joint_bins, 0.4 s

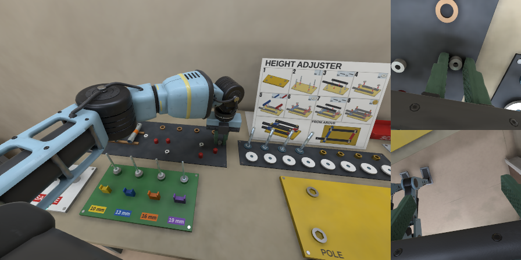R joints 58 124 -10 109 126 -98 10, 322 -500 1098, 0 0 -100, 0 -100 0, 110. L joints 120 10 -94 61 -90 85 -118, 624 61 818, 0 0 -100, 19 -98 0, 20. Torso joints 336. Base. Head 18 43. Camera 216 26 1242, 70 23 -68, 31 -95 0

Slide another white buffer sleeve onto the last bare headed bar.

128 128 128 128 128 128 128 255 129 130 129 132 129 129 130 0 128 128 128 128 128 128
